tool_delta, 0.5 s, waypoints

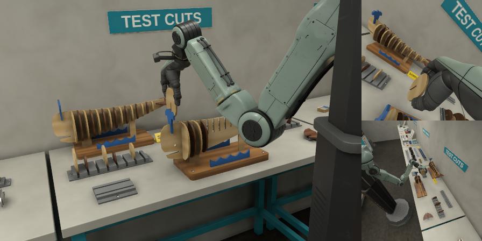R -41 264 1084, 2 99 10, -35 -9 93, 66, tips 19 14 149, 27 109 150, 5 89 149, -16 95 146. Base. Camera 1307, -2 31 95, 100 5 0

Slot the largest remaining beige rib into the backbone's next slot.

R411422483502499500485t503525497i499477499m500500500r500500500 B500500500
